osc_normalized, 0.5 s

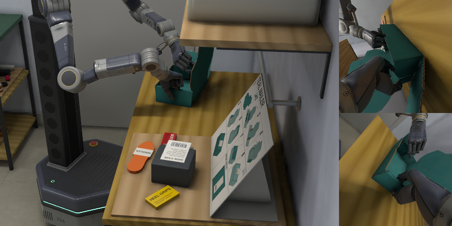R 524 -92 36, 30 2 -95, -6 100 0, 4, tips 17 44 121, 24 62 125, 7 63 125, -10 41 48, -22 42 51. L 515 129 63, 82 11 -56, -12 99 0, 18, tips 15 -24 124, 15 -70 126, 6 -44 72, -10 -41 65, -22 -39 58. Base. Camera 1251 -1682 985, -37 78 -50, 90 43 1

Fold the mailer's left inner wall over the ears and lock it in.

[0.000, 0.000, 0.000, 0.000, 0.000, 0.000, 0.99, 0.000, 0.000, 0.000, 0.000, 0.000, 0.000, 0.000, 0.000, 0.000, 0.000, 0.000, 0.000, 0.000, 0.000, 0.000, -0.174, 0.054, 0.312, -0.116, 0.495, -0.002, -0.03, 0.000, 0.074, 0.000, 0.001, -0.067, 0.000, 0.003, 0.002, 0.015, 0.000, 0.006, 0.001, -0.002, 0.000, 0.007, 0.000, 0.000, 0.000]
